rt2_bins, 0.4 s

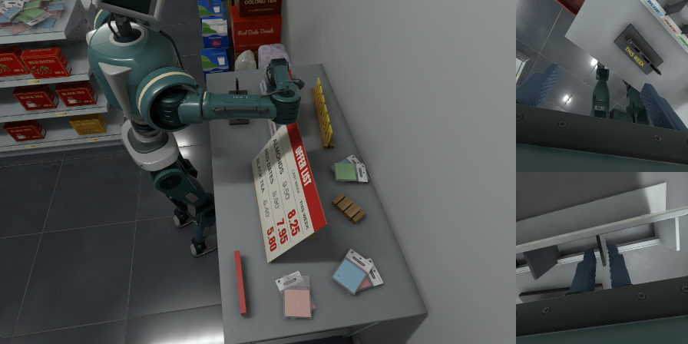R 482 -146 105, 5 -2 -100, -41 -91 0, 18. L 420 218 379, 0 0 -100, 1 -100 0, 110. Base. Camera -87 -885 993, 30 48 -82, 84 -54 0

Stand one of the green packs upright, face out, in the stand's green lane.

0 120 131 176 128 128 128 213 128 128 128 128 128 128 0 128 128 128
